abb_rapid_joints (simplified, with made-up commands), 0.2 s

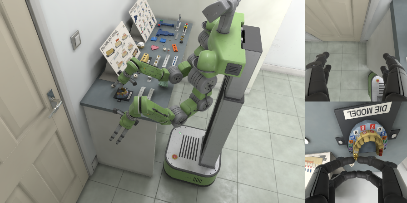R joints -34 20 34 69 118 122 81, 617 62 48, 51 -6 -86, 11 99 0, 4, tips 18 -10 130, 18 10 131, -18 6 129, -18 -6 129. L joints 47 -11 73 78 127 165 162, 443 460 126, 46 0 -89, 0 -100 0, 126, tips 18 74 147, 18 -74 147, -18 -74 147, -18 74 147. Torso joints 567. Base. Camera 116 1126 1085, 16 -68 -71, -96 -26 3
T_ROB_R: MoveAbsJ [-33.8,20.4,33.7,69.4,118.2,122.1,80.7], v10, fine, tool0;
T_ROB_R: g_MoveTo 3.8;
T_ROB_R: Set_thumb [18.3,-9.8,130.1];
T_ROB_R: Set_index [18.4,10.0,130.6];
T_ROB_R: Set_middle [-18.4,6.2,129.4];
T_ROB_R: Set_ring [-18.4,-5.9,129.4];
T_ROB_L: MoveAbsJ [46.8,-10.7,72.6,78.0,127.3,165.1,162.3], v10, fine, tool0;
T_ROB_L: g_MoveTo 126.1;
T_ROB_L: Set_thumb [18.4,74.0,146.6];
T_ROB_L: Set_index [18.4,-74.1,146.5];
T_ROB_L: Set_middle [-18.4,-74.1,146.5];
T_ROB_L: Set_ring [-18.4,74.1,146.5];
Set_torso [567.5];
Set_base [0.0,0.0,0.0];

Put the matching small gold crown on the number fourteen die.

T_ROB_R: MoveAbsJ [-33.9,20.5,33.6,69.4,118.3,122.0,80.9], v10, fine, tool0;
T_ROB_R: g_MoveTo 0.0;
T_ROB_R: Set_thumb [18.3,-8.8,129.1];
T_ROB_R: Set_index [18.4,8.0,129.5];
T_ROB_R: Set_middle [-18.4,5.2,128.4];
T_ROB_R: Set_ring [-18.4,-4.8,128.4];
Set_base [0.0,-0.1,0.0];
